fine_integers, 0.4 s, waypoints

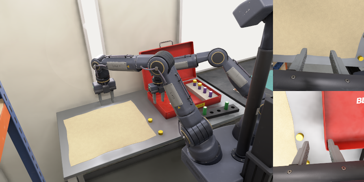R 443 199 122, 0 0 -100, 0 -100 0, 42. L 422 515 225, 0 0 -100, -1 -100 0, 50. Base. Camera -533 676 826, 82 -28 -50, -37 -93 -8
44329,19927,12238,31403,14,14,4159,42153,51502,22493,31381,-166,8,5050,0,0,0

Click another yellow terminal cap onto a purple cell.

42301,26877,9253,31438,29,42,4159,42163,51523,22474,31381,-166,0,5050,0,-5,-1
